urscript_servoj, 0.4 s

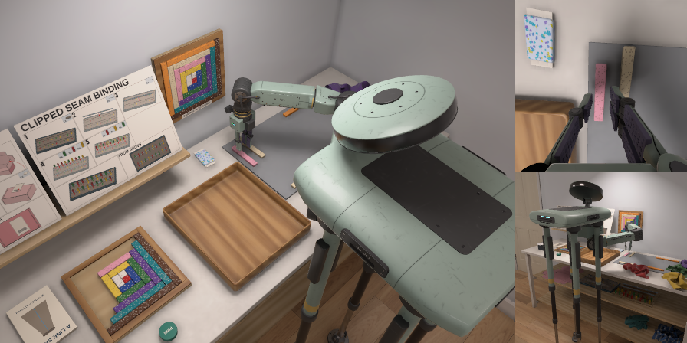R joints 58 101 -88 103 -78 90 36, 719 -52 72, -1 1 -100, 15 -99 -1, 29. Torso joints 602. Base. Camera -230 635 1203, 52 -42 -74, -61 -79 2
servoj([1.0183, 1.7657, -1.5281, 1.7930, -1.3573, 1.5726, 0.6304])
rq_move(194)
set_torso([0.602])
set_base([0.000, 0.000, 0.0000])

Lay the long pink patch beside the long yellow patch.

servoj([0.9872, 1.7559, -1.5561, 1.7663, -1.3855, 1.5491, 0.6755])
